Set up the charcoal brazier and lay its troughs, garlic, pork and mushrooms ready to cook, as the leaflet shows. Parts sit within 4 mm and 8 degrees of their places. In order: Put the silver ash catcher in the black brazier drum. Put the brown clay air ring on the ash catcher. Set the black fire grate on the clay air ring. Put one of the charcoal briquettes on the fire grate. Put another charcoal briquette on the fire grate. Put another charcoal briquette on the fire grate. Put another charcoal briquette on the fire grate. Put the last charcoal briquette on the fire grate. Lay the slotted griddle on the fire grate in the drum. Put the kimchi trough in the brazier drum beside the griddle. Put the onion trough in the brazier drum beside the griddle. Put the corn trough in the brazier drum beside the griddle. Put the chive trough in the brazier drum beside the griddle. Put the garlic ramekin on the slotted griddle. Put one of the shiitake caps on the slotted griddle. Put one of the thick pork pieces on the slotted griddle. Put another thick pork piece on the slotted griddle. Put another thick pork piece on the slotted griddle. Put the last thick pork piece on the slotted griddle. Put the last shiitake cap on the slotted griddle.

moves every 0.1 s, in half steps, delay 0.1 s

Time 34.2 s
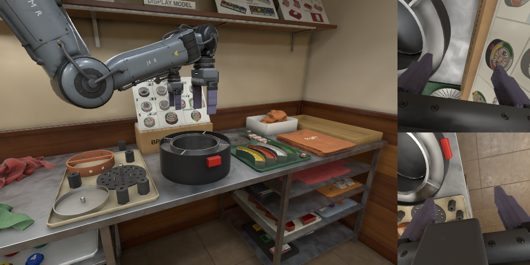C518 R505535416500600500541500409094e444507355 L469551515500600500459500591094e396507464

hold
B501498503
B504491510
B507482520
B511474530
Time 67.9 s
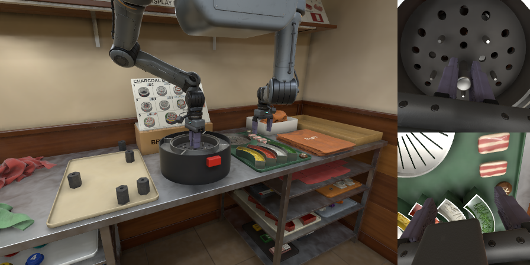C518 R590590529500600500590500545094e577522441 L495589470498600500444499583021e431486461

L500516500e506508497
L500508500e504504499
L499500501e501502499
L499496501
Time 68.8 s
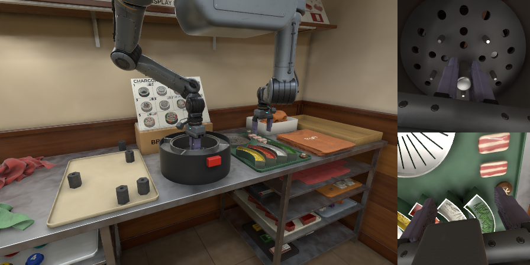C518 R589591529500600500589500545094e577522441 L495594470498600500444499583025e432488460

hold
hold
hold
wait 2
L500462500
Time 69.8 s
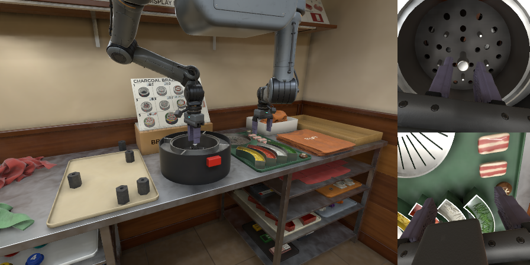C518 R590590530500600500590500545094e577522441 L493576467499600500445499584034e426479462

L435450430497514500500e429468466
L425476417497514500500e422478448
L423494413500516500500e420484433
L423506413500518500500e420488416
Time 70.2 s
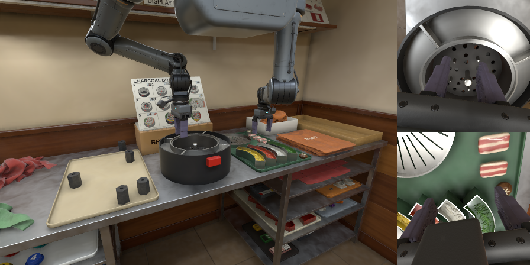C518 R590590530500600500589500545094e577522441 L478569450499600500455499590053e409474451

L423514413499518499500e420484401
L425522414499518499500e423486376
L427530417501518499500e430490343
L432540421501516499500e447492329
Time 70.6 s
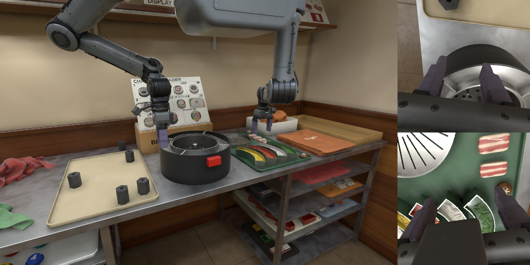C518 R589590530500600500589500545094e577522441 L463573434500600500467500594053e396472433

L437548430500514500500e468492342
L450554445500512500500e487492391
L463556461501510499500e500500435
L477554477501508499500e504512462
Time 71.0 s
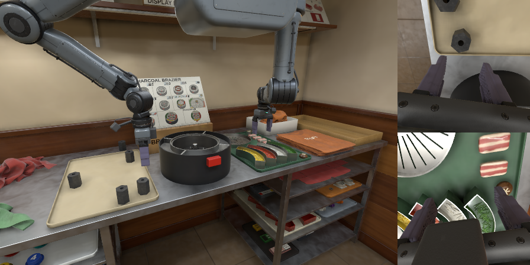C518 R590591529500600500590500545094e577522441 L451584419500600499476501597053e388470401

L489546486e508518486
L496532496501502501500
L500520500
L501510501
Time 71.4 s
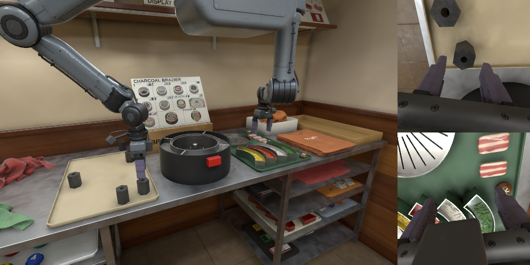C518 R590590530500600500590500545094e577522441 L448593417499600500479500598053e389474397

L500504500
hold
hold
L500526500499502499500
L500552500
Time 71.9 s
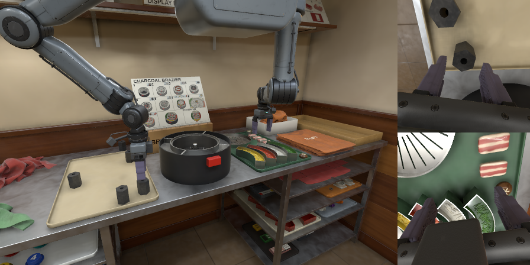C518 R589590530500600500590500545094e577522441 L448594417500600500479500598053e390475398

L501550501501502499500
L500534500
L497516500
hold
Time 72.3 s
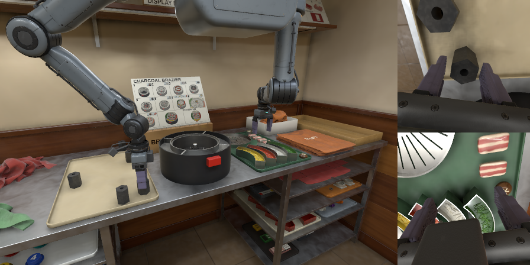C518 R590590530500600500590500545094e577522441 L448604417500600500481500598053e393480401

hold
L500500500500500500460
L500500500500500500460
L500500500500500500460
hold
L500500500500500500460
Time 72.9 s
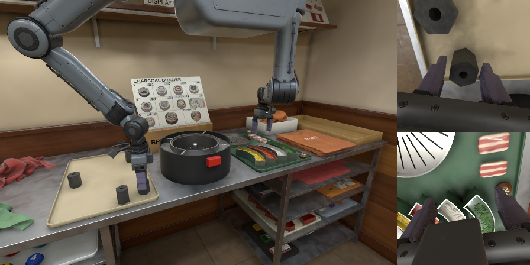C518 R590590530500600500590500545094e577522441 L448604417501600500480500598043e393480400

L500500500500500500462
hold
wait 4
L503460503500502500500
L506420506500504500500
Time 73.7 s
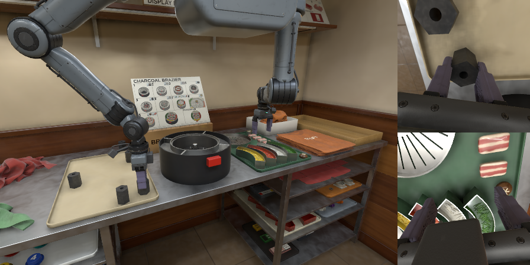C518 R590590530500600500590500545094e577522441 L448604417500600500480500598037e393480400

L507396516499506501500e476450487
L519388527499508501500e480458503
L531392545500510500500e490476535
L541406561500512500500e502498578
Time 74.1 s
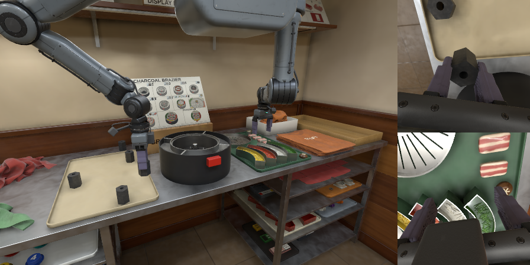C518 R589591530500600500589500545094e577522441 L451583420500600500485500599037e388470398

L550426580500512500500e520516624
L560448593499512501500
L564472600499512501500
L568490604499510501500e570506654
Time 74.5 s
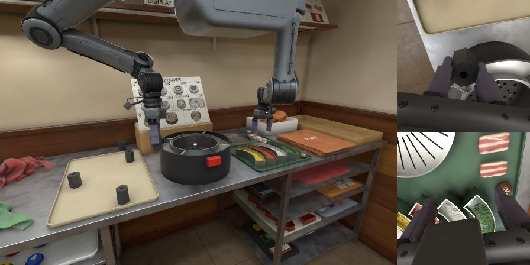C518 R589591530500600500590500545094e577522441 L461566437501600501494500600037e391472421

L568506601499510501500e574498635
L563520596500510500500e573506597
L554536576500508500500
L541548558501506499500
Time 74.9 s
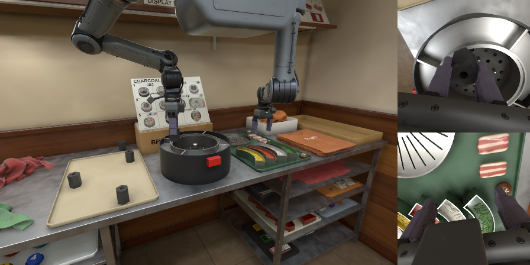C518 R590590530500600500590500545094e577522441 L477568461500600500503501600037e411475452

L526554537501504499500
L513550518500504500500
L504536507
L500524503
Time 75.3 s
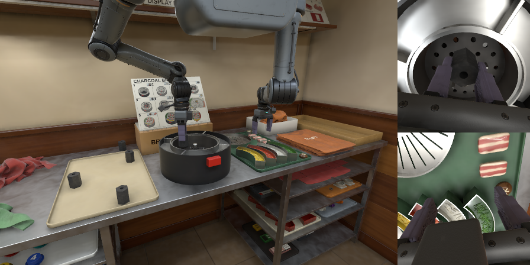C518 R590590530500600500589500545094e577522441 L483579468500600499506501600037e416481454

L499512501
hold
hold
hold
hold
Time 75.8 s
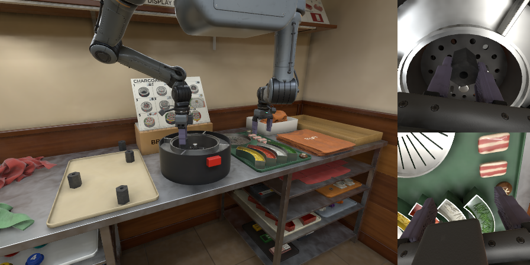C518 R590590530500600500589500545094e577522441 L483582468500600499506501600037e416482453

L500506500501502499500
L500516500
L500524497
L501526499
L500526500
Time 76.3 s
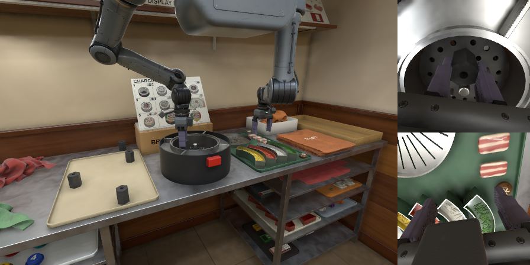C518 R589590530500600500590500545094e577522441 L483585468501600500507500600037e417483452

L500526500501500501500
L499516499
L500504500500500500500
hold
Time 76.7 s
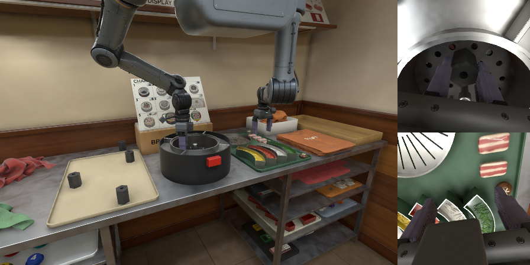C518 R590590530500600500590500545094e577522441 L483590468500600500507500600038e418485451

hold
L499502501500500500510
L499502501500500500506
hold
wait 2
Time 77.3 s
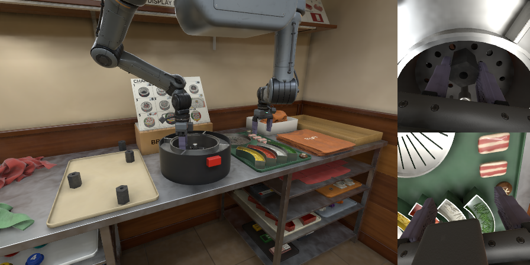C518 R590590530500600500590500545094e577522441 L482590468500600500507500600043e418485451

hold
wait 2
L500462500
L493428501500500500510e479462513
L466422509500498500500
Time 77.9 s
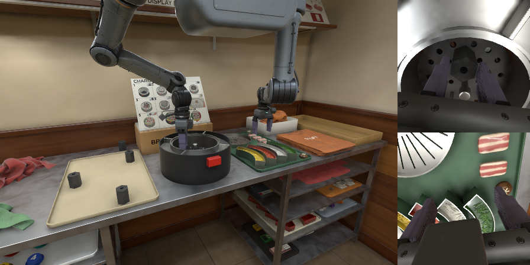C518 R590590529500600500590500545094e577522441 L482584468500600500507499600043e417484452

L438432514500496500500
L410460520499496501500
L393492526499496501500
L388514527500494500500
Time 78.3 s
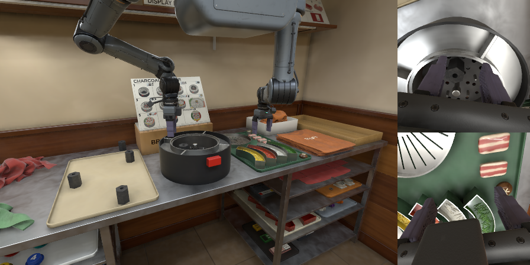C518 R589590530500600500589500545094e577522441 L467573472500600500505500600053e406473448

L387526526499494499500
L390532526500494500500
L391536527500494500500e477486469
L395538523500494500500e484490479
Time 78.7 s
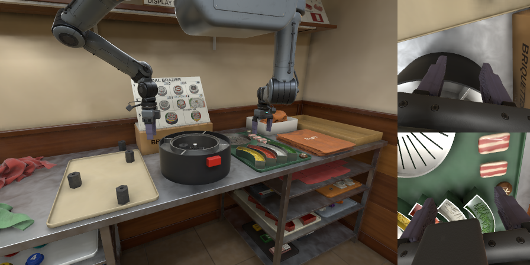C518 R590590530500600500590500545094e577522441 L439580478500600499499501600053e396468436

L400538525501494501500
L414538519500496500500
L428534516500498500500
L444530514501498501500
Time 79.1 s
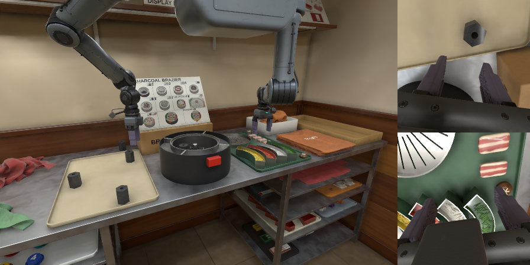C518 R590590530500600500590500545094e577523441 L421587483500600499497501600053e395468434

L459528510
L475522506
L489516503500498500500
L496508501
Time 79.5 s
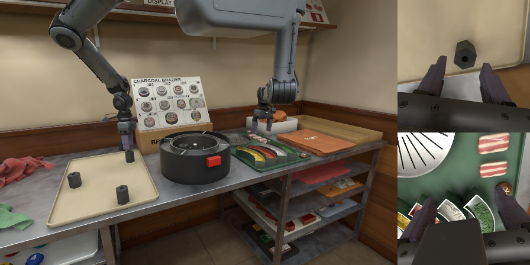C518 R590590530500600500590500545094e577522441 L413593484500600500495500600053e396471435

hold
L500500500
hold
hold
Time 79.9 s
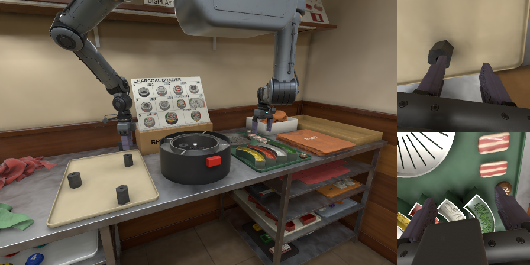C518 R590590530500600500589500545094e577522441 L413594485500600500495500600053e396471435

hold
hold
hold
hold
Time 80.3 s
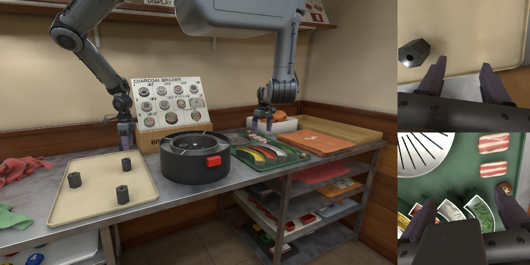C518 R590590530500600500590500545094e577523441 L413594485500600500495500600053e396471435

L504476473500504500500
L510454442500508500500
L511468415500508500500e464468439
L517500407500510500500
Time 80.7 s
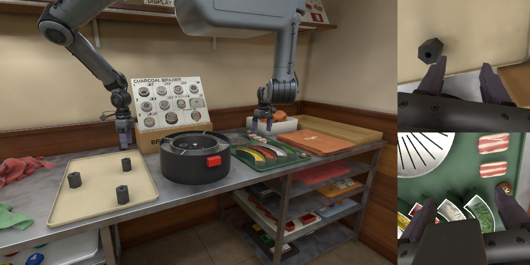C518 R589591530500600500589500545094e577522441 L415587473500600500500500600053e390466426

L515548425500512500500
L510584453499510499500
L506578480500506497500
L500550494501504499460
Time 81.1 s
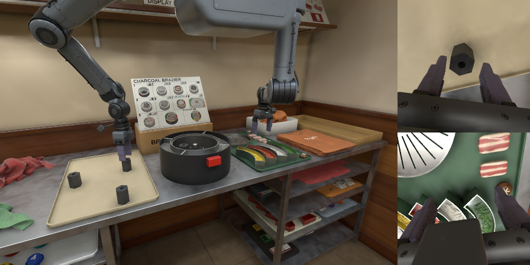C518 R590590530500600500590500545094e577522441 L417600462500600499506501600053e391471422

L499524499501502501460
L500508500501500501460
L500500500500500500500
L499498499500500500460
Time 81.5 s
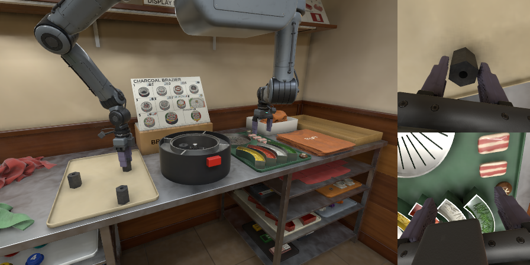C518 R590590530500600500590500545094e577522441 L417604462500600500508500600038e393475423

L500500500500500500490
L500500500500500500490
L500500500500500500490
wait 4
L504460501
